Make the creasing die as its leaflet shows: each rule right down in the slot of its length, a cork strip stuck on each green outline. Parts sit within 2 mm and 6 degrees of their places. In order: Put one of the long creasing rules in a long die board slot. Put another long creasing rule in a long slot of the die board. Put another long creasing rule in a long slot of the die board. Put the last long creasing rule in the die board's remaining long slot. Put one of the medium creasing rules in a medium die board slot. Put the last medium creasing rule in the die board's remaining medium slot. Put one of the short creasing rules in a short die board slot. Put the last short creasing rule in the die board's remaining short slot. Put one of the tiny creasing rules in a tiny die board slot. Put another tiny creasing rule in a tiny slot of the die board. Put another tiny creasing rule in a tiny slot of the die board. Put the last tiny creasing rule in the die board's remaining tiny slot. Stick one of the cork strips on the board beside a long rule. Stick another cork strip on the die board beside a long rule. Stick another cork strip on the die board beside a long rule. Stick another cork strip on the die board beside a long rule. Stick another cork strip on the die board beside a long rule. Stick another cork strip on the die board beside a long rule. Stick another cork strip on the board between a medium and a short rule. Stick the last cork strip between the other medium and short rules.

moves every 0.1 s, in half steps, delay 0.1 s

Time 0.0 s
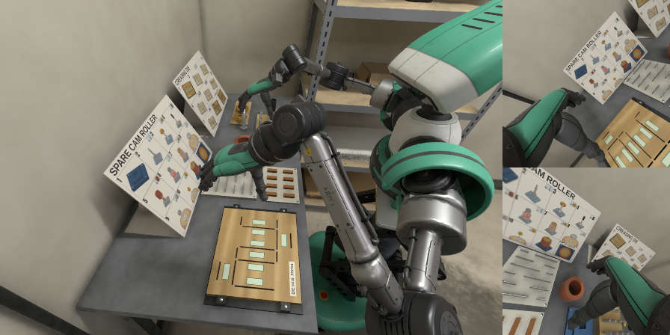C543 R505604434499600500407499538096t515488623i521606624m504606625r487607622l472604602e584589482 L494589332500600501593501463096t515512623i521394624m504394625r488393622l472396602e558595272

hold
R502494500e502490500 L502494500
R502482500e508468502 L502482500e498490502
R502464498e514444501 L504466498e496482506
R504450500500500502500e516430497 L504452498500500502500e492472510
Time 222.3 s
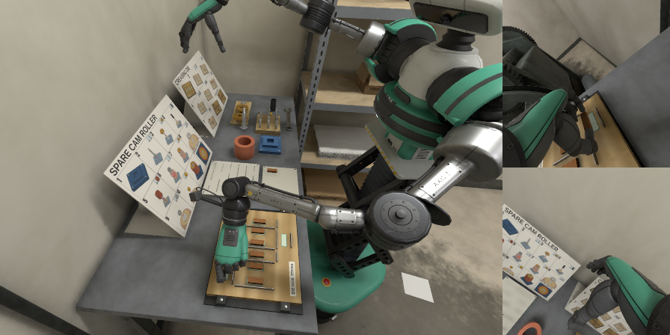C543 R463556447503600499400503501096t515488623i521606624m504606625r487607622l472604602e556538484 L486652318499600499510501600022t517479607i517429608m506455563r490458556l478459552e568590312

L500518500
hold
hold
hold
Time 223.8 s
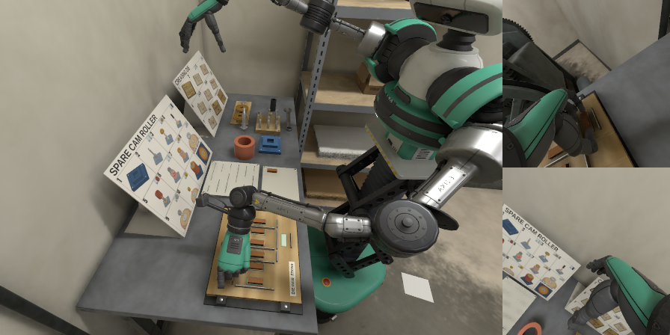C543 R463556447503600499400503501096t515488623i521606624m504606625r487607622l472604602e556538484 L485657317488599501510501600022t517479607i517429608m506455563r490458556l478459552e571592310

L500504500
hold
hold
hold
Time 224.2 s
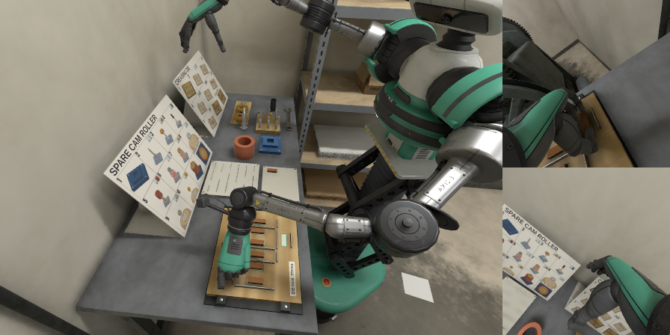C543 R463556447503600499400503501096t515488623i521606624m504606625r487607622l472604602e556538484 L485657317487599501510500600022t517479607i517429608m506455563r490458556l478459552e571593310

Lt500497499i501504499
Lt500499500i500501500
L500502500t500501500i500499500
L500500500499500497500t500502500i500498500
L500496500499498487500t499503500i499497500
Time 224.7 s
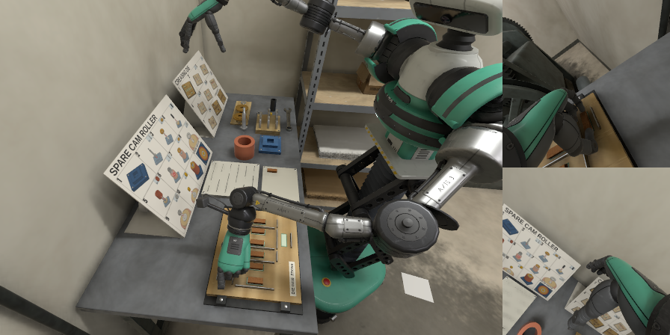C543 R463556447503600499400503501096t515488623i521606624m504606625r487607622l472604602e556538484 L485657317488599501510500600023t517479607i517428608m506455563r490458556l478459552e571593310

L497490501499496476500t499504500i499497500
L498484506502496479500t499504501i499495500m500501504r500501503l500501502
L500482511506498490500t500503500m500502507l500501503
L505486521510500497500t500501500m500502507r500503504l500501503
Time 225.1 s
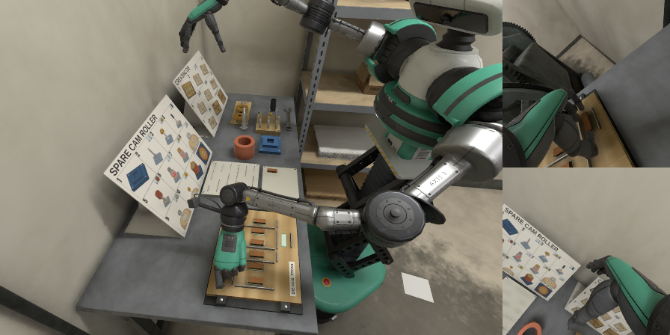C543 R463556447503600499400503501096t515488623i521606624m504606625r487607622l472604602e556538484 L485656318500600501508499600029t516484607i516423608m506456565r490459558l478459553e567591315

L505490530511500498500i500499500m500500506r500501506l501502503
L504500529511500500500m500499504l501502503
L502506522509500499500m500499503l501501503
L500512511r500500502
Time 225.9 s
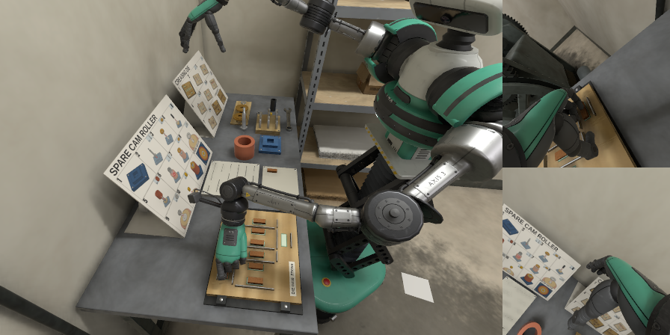C543 R463556447503600499400503501096t515488623i521606624m504606625r487607622l472604602e556538484 L486656324501600510508490599030t516485607i516422607m506457574r490460566l479461559e567592315

hold
L502494501
L502482501
L506472511500502500500
L511470528500504500500e502490490
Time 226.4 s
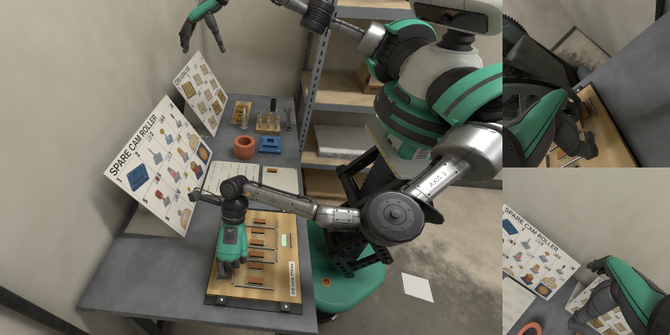C543 R463556447503600499400503501096t515488623i521606624m504606625r487607622l472604602e556538484 L486654324501600510508490599031t516485607i516422608m506457574r490460566l478461559e567592315

L522482554500512500500e503496493
L527492573499520502500
L533500581499530502500
L531500581497536501500
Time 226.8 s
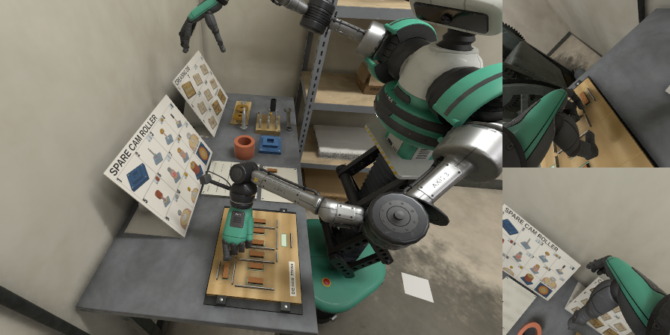C543 R463556447503600499400503501096t515488623i521606624m504606625r487607622l472604602e556538484 L491651336501600509518491598031t516485607i516422608m506457574r490460566l478461559e568591313

L532500579497540501500
L530500578499540502500
L532500577499540502500
L530500576499540502500e499502502
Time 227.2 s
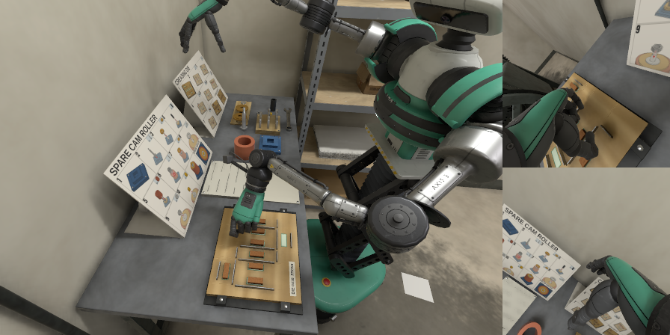C543 R463556447503600499400503501096t515488623i521606624m504606625r487607622l472604602e556538484 L497651351502600507544493590031t516485607i516422608m506457574r490460566l478461559e570594313

L530500578499540502500e496500505
L529498575499540502500e495502509
L530498576499540502500e496504511
L530500576499540502500
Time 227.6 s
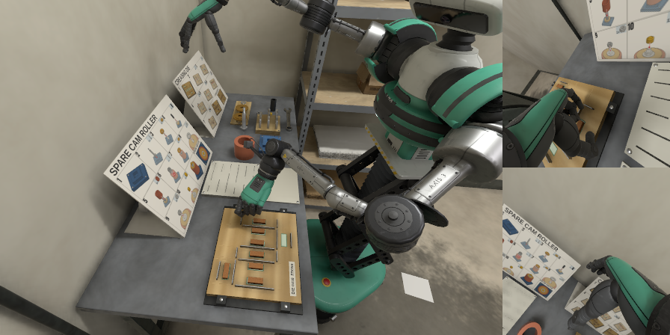C543 R463556447503600499400503501096t515488623i521606624m504606625r487607622l472604602e556538484 L503651367502600505567495574031t516485607i516422608m506457574r490460566l478461559e570594314

L530500576499540502500
L530500576497540501500
L530500576497540501500
L530500576499540502500e488502521
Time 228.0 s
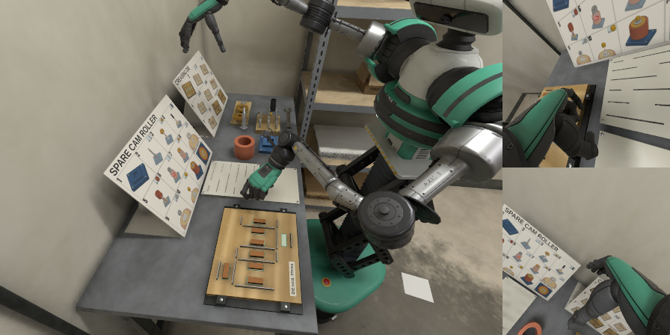C543 R463556447503600499400503501096t515488623i521606624m504606625r487607622l472604602e556538484 L509651382502600502585497553031t516485607i516422608m506457574r490460566l478461559e569596317

L530500576499540502500e488500521
L530498576499538502500e489500524
L530498576499540502500e489502528
L530500576499540502500e489502528
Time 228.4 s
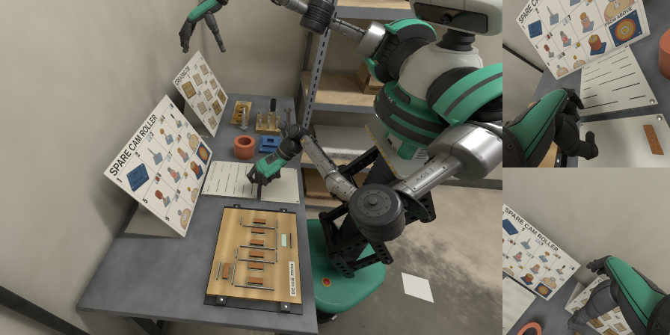C543 R463556447503600499400503501096t515488623i521606624m504606625r487607622l472604602e556538484 L514651397501600501596499528031t516485607i516422608m506457574r490460566l478461559e566596322

L530502576499540502500e488502530
L532502579499538502500e487502534
L529510574499532502500
L527520564499522502500
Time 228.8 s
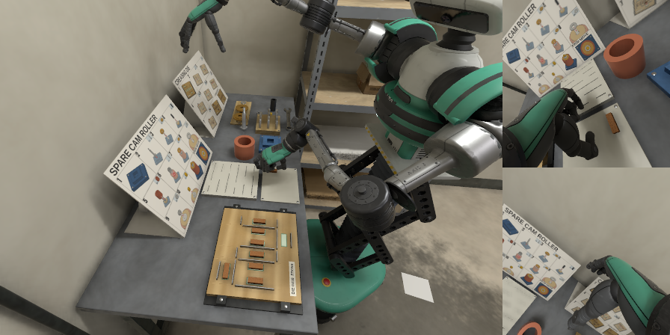C543 R463556447503600499400503501096t515488623i521606624m504606625r487607622l472604602e556538484 L521652413500600499600500501031t516485607i516422608m506457574r490460566l478461559e564596328

L518530543499514502500
L510532523
L503528508
L501520503
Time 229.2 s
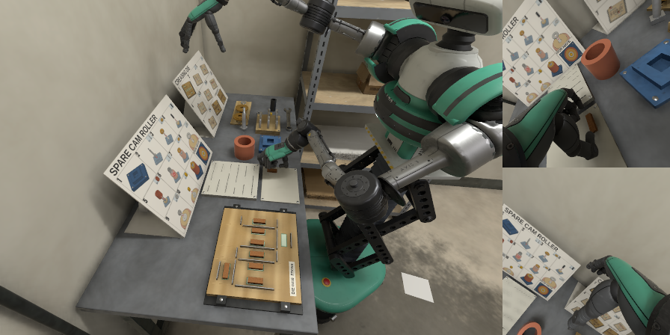C543 R463556447503600499400503501096t515488623i521606624m504606625r487607622l472604602e556538484 L523657421499600499600501492031t516485607i516422608m506457574r490460566l478461559e563599335

L500510500
hold
hold
hold
hold
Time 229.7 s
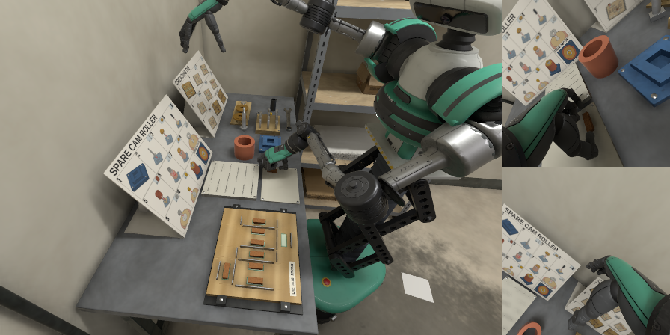C543 R463556447503600499400503501096t515488623i521606624m504606625r487607622l472604602e556538484 L524659421499600499600501492031t516485607i516422608m506457574r490460566l478461559e564600335

L500504500501500498500
L500508500
L500510500
L502508501
L502506501
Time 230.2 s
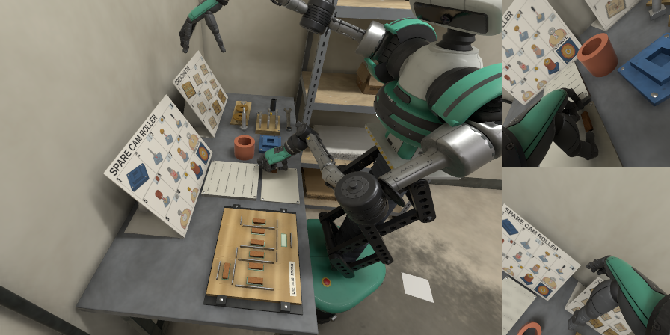C543 R463556447503600499400503501096t515488623i521606624m504606625r487607622l472604602e556538484 L523661421499600499600501493031t516485607i516422608m506457574r490460566l478461559e564601335

hold
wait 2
Lt500495499i500505500
hold
Lt501495500i501505500
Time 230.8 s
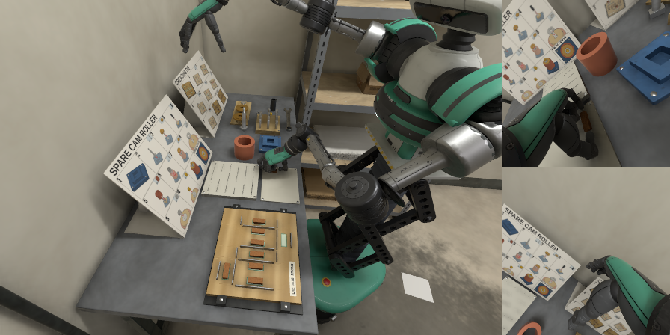C543 R463556447503600499400503501096t515488623i521606624m504606625r487607622l472604602e556538484 L524662421499600499600501492029t516483607i516423608m506457574r490460566l478461559e565601336

Lt501497500i501505500
Lt501497500i501505500
Lt500498500i500499500
Lt499501500i500502499r500499499
Lt499499499i500504498m500500498r500499498l500500499
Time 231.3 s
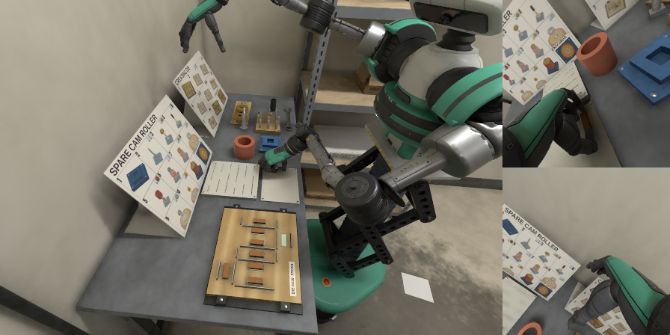C543 R463556447503600499400503501096t515488623i521606624m504606625r487607622l472604602e556538484 L524661421499600499600501492022t517479607i517427608m506457574r490460566l478461559e565601335

Lt500499499m500500497r500500497l501500497
Lt501496499i501505499m500500497r500500497
Lm500500497r500500497l501500498
Lt500496499m500500497r500500497l500499498
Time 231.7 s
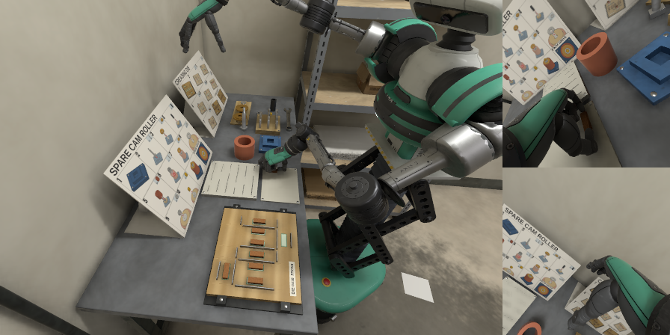C543 R463556447503600499400503501096t515488623i521606624m504606625r487607622l472604602e556538484 L524661421499600499600501493022t517479607i517429607m506456571r490460563l479461557e565601335

Li501506499m500500497
Lt500495498i501506498m500500497r500499497l500499498
hold
Lt500494498i501507498m500500497r500499497l500499498
hold
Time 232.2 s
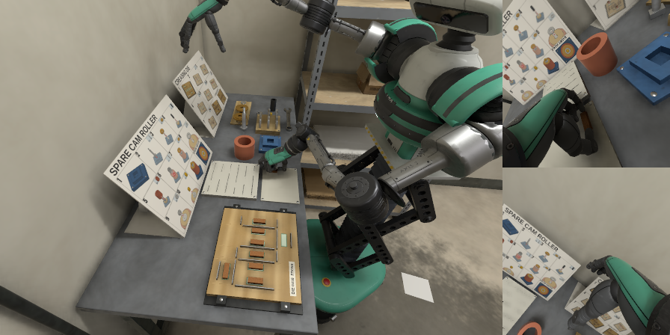C543 R463556447503600499400503501096t515488623i521606624m504606625r487607622l472604602e556538484 L524661421499600499600501493021t517479607i517429608m506456567r490459559l479459554e565601335

L500500500
L500492500m500499498r500499498l500500498
L501480498
L501460487500504500500e492480477
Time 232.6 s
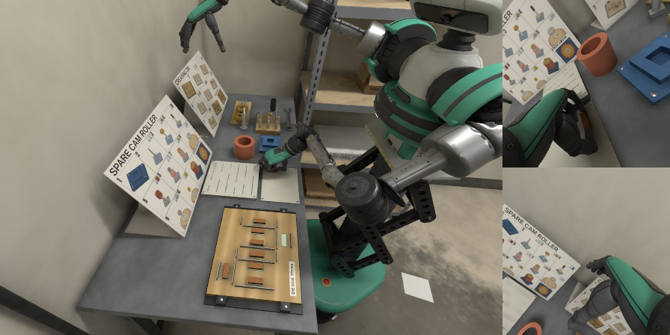C543 R463556447503600499400503501096t515488623i521606624m504606625r487607622l472604602e556538484 L524661421499600499600501492022t517479607i517429608m506456564r490458557l478459552e565601335

L502448473500510500500e492470460
L501452453500520500500e499466435
L504468441501530498500e510466418
L502484434501536498500e520464411
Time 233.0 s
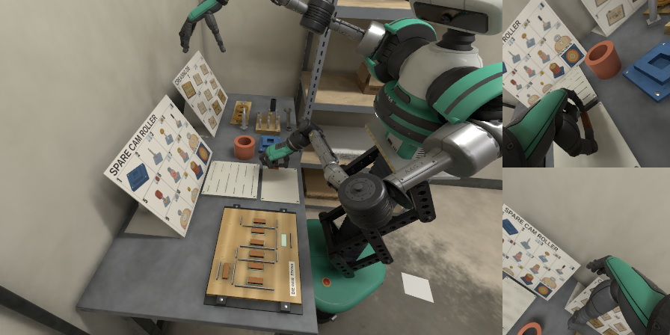C543 R463556447503600499400503501096t515488623i521606624m504606625r487607622l472604602e556538484 L524652416499600500599501486022t517479607i517429608m506455563r490458556l478459551e564596328

L504492435500538500500
L503498437500538500500
L504500439500538500500
L504500439501538498500
